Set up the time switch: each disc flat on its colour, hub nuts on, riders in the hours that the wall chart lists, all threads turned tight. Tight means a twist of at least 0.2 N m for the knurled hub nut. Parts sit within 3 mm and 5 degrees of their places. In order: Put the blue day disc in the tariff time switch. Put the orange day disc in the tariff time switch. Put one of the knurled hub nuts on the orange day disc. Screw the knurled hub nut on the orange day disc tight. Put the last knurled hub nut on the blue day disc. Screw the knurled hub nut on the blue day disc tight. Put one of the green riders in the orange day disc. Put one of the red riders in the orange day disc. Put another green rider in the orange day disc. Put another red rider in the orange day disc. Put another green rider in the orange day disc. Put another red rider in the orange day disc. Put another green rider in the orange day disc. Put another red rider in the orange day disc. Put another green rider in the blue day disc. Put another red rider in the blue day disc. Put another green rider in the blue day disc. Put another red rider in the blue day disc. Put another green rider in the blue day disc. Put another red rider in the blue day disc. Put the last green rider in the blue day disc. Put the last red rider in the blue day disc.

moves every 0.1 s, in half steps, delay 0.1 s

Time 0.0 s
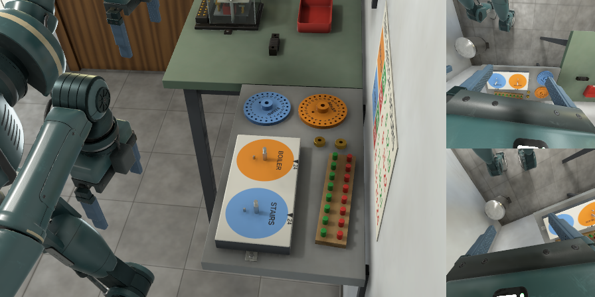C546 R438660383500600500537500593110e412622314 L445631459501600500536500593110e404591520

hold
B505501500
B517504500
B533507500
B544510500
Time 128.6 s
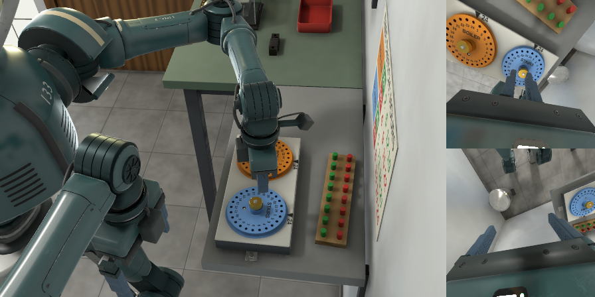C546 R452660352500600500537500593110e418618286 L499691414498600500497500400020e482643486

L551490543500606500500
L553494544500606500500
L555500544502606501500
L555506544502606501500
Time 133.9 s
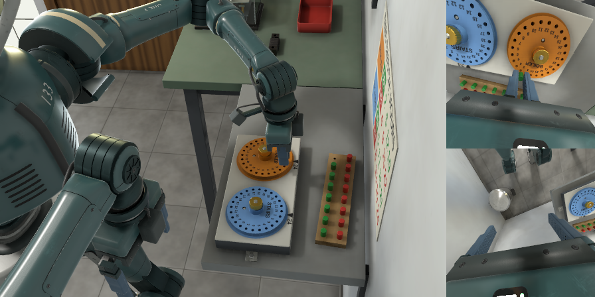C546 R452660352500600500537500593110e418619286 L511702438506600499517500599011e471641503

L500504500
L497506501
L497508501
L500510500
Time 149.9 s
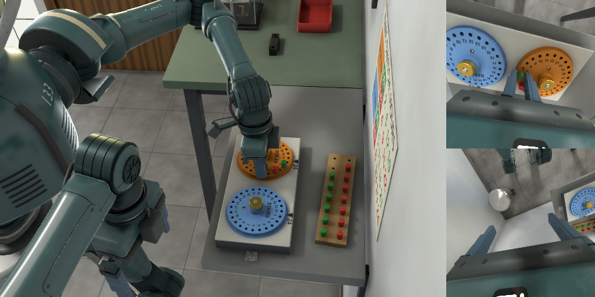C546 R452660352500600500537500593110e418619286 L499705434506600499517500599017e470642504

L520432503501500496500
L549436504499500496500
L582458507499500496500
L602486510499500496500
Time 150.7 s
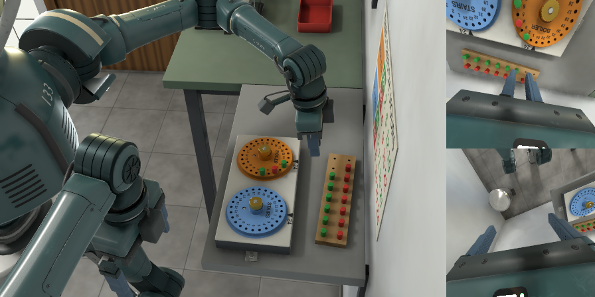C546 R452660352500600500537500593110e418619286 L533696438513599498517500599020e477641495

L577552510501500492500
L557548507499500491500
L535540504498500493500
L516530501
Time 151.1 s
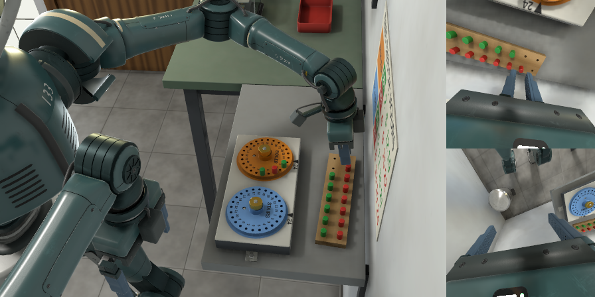C546 R452660352500600500537500593110e418619286 L545705439517598497517500599020e479644490

L506518500501500496500
L501510498
hold
hold
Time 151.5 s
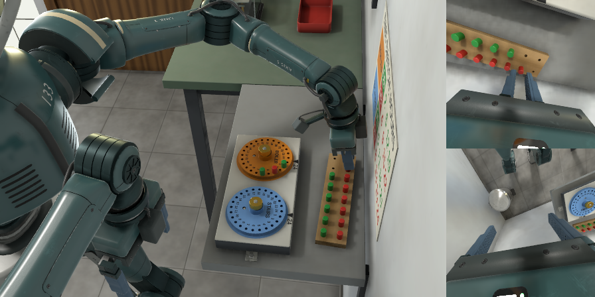C546 R452660352500600500537500593110e418619286 L546709439519598498517499599020e480646489

L500502500
L500510500
L500520500
L500522500e501500498
L500516500
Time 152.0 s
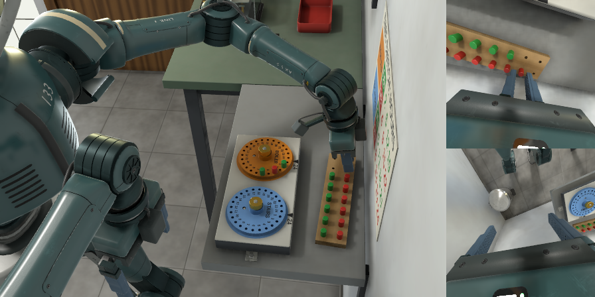C546 R452660352500600500537500593110e418619286 L546712439519598498517499599020e480646489

L501508498
L500504500
hold
L500500500500500500487
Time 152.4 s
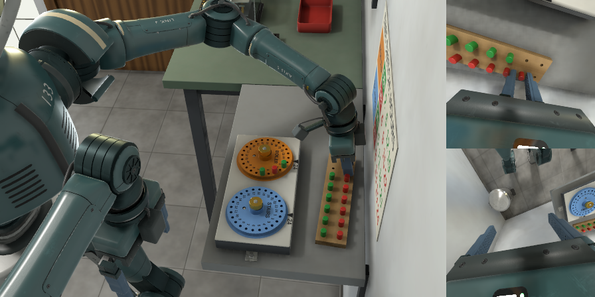C546 R452660352500600500537500593110e418619286 L546713439519598498517499599020e480646488

hold
hold
hold
hold
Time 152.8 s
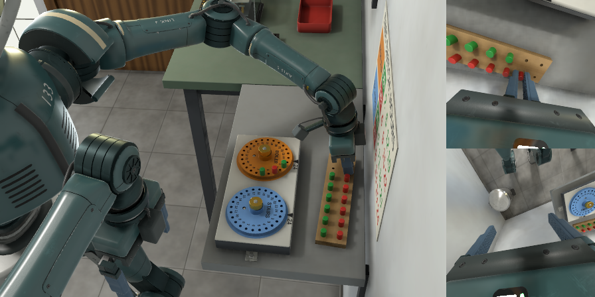C546 R452660352500600500537500593110e418619286 L546713439519598498517499599011e480646488

hold
L500486500
L497468501
L481454500
L460450501
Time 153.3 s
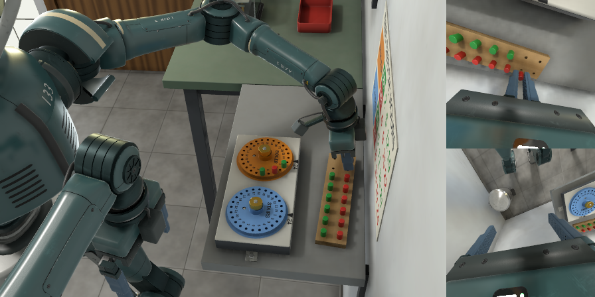C546 R452660352500600500537500593110e418619286 L545707439519598498517499599011e479644491

L436456501
L419468502499500502500
L411478501
L407482500
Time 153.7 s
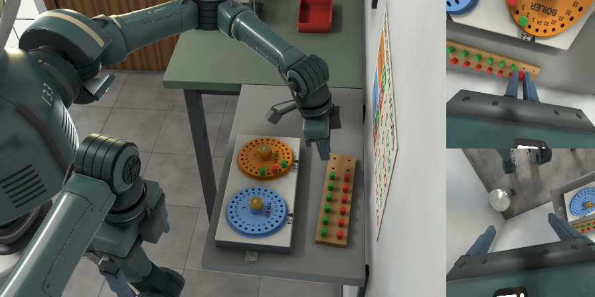C546 R452660352500600500537500593110e418619286 L528699439520598497517499599011e473641500

L404488501
L404492501
L404498501
L407502500
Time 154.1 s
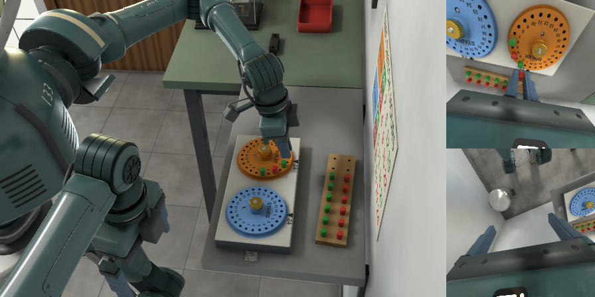C546 R452660352500600500537500593110e418619286 L510697439520598497517499599011e468640507

L417508501
L432514502
L451520500
L473520499
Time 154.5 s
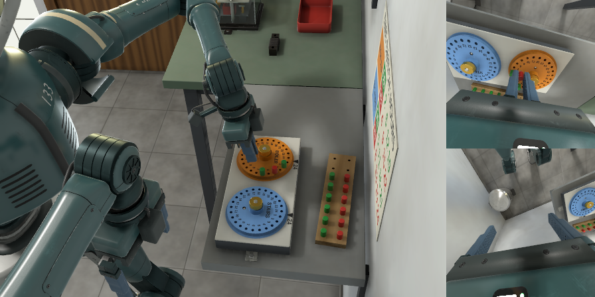C546 R452660352500600500537500593110e418619286 L493699439519598497517499599011e462640512

L487516500
L497510501
L500506500
hold
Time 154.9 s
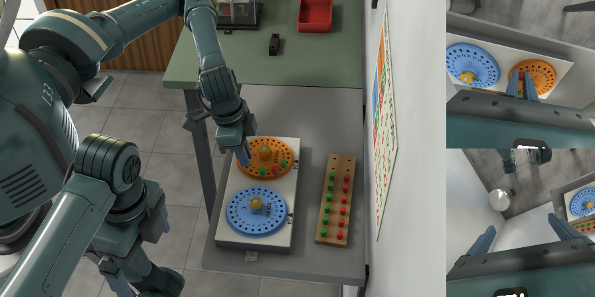C546 R452660352500600500537500593110e418619286 L491702439519598497517499599011e462640512

hold
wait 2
L502504501
L502508501
L500510500
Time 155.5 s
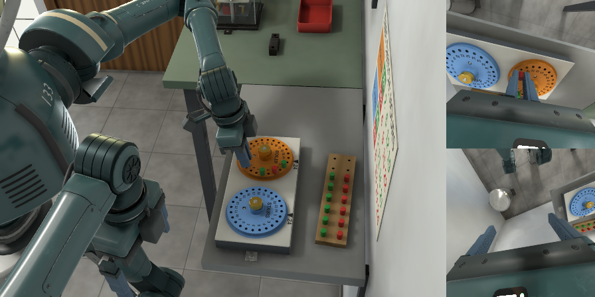C546 R452660352500600500537500593110e418619286 L491703439519598497517499599011e462641512

L500510500
L500510500
L501512498
L501512498
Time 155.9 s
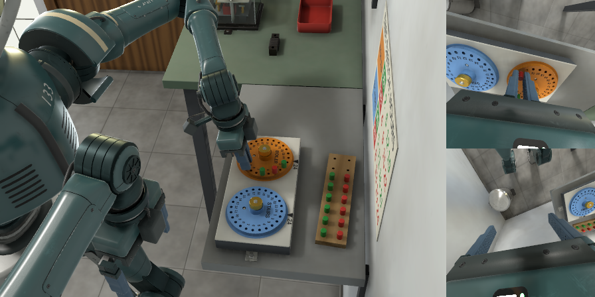C546 R452660352500600500537500593110e418619286 L491706439519598498517499599011e462641512

hold
hold
L500504500500500500510
L500504500500500500506
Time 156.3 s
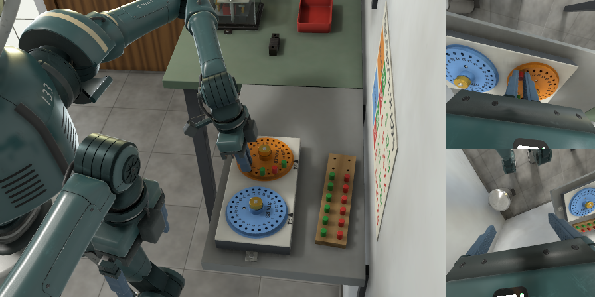C546 R452660352500600500537500593110e418619286 L491706439519598498517499599011e462642512

hold
hold
L500494500
L500478500
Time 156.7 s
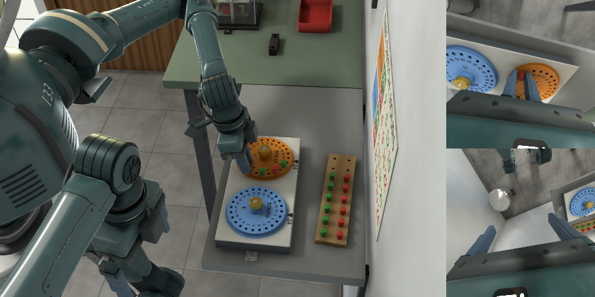C546 R452660352500600500537500593110e418619286 L491707439519598498517499599017e462642512

L502460501500500500503
L509442499499500502500
L525434496501500504500e510480495
L553438493501500504500e524480481
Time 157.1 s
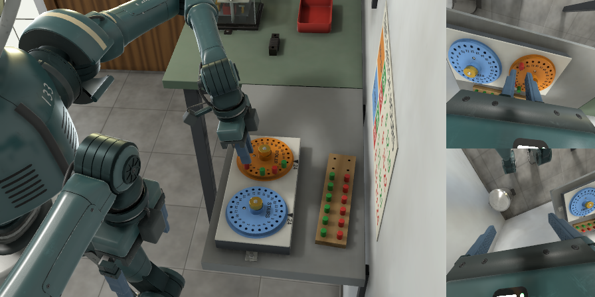C546 R452660352500600500537500593110e418618286 L494695439518598497517500599020e463638512

L575456490501500504500
L588480490502500505500
L593500488502500505500
L593518488501500504500
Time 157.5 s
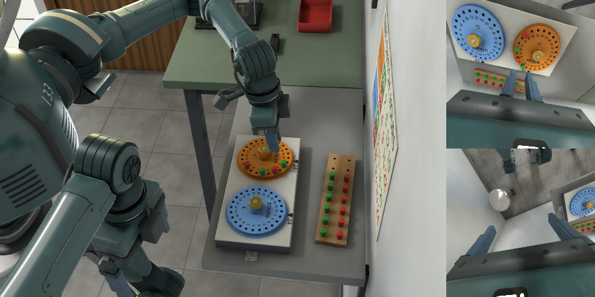C546 R452660352500600500537500593110e418619286 L512689436513599498517500599020e471638504

L591532489501500504500
L586544490501500504500
L577552491501500503500
L561556494501500503500
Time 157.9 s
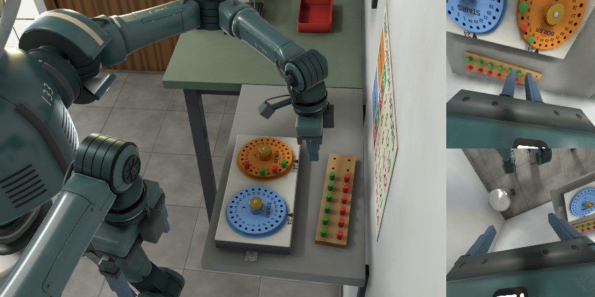C546 R452660352500600500537500593110e418619286 L530698434509600498517500599020e478641493

L542554495501500503500
L524546498501500503500
L511534499501500503500
L502520501
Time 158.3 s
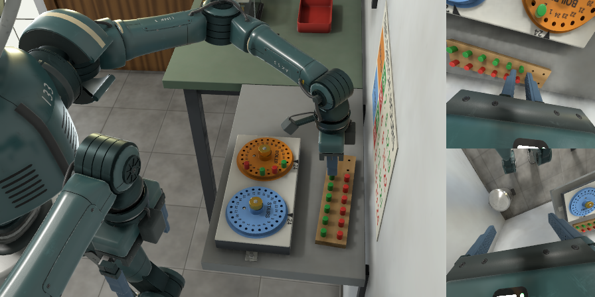C546 R452660352500600500537500593110e418619286 L537707433506600499517500599020e481645487

L500512500
hold
hold
hold
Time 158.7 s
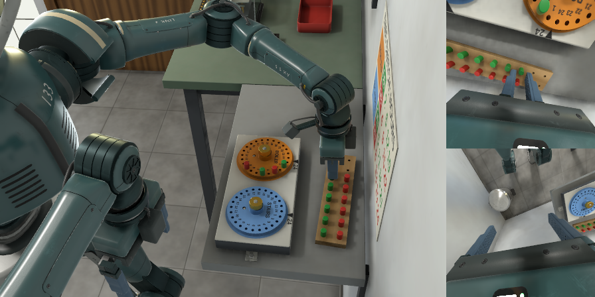C546 R452660352500600500537500593110e418619286 L537709433506600499517500599020e481646487

L497510501
L497522503
L499522502
L500514500
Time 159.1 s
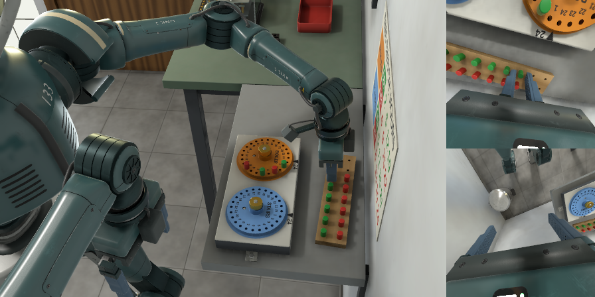C546 R452660352500600500537500593110e418619286 L536712434506600499517499599020e481647487

L500508500
L500504500
L500502500
L500502500500500500487
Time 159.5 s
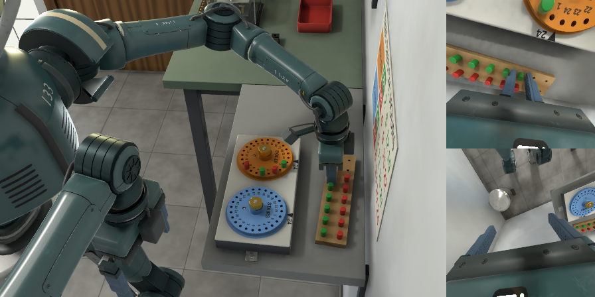C546 R452660352500600500537500593110e418619286 L536713434506600499517500599020e481647487

hold
hold
hold
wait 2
L500482500
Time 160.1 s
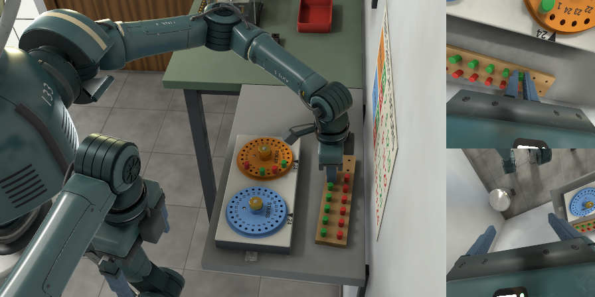C546 R452660352500600500537500593110e418619286 L536714434506600499517500599011e481647487

L497462501
L478448507
L455442514e481470542
L429446522e470468557
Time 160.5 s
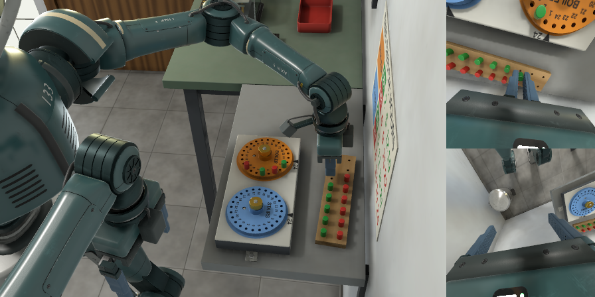C546 R452660352500600500537500593110e418619286 L534706434507600499517500599011e480645489

L410456528
L402468532
L398476532
L395486534
